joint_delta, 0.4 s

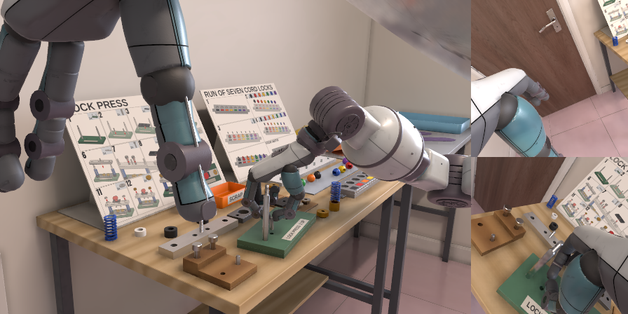R joints 86 44 -44 122 46 -91 42, 715 -139 49, 0 0 -100, 97 24 0, 0, tips 24 46 133, 27 68 136, 9 55 85. L joints 133 85 -64 123 86 -88 37, 598 428 306, 0 0 -100, -100 0 0, 119, tips 22 14 152, 30 -130 154, 6 -130 154. Torso joints 267. Base. Camera 396 625 387, 45 -86 -24, -88 -47 2

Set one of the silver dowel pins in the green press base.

R496501499500496504500500t500502499i500497499m500500500 B500500500
